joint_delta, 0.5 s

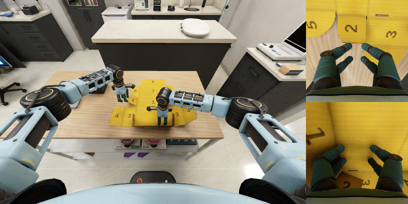R joints 67 22 -93 85 70 -77 65, 458 -54 17, 0 0 -100, 100 2 0, 57, tips 19 -36 131, 19 38 131, -19 36 131, -19 -36 131. L joints 76 26 -90 56 83 -77 33, 589 199 63, 1 -2 -100, -100 -3 -1, 21, tips 18 18 131, 19 -19 131, -19 -18 131, -19 18 131. Torso joints 748. Base. Head 0 52. Camera 124 3 621, 62 0 -79, 0 -100 0

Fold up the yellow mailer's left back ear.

R490492493483493513495499t500501501i500499500m500499500r500496501 L472398527416545544487497t500499500i500503499m500502499r500499499 T499 B500500499
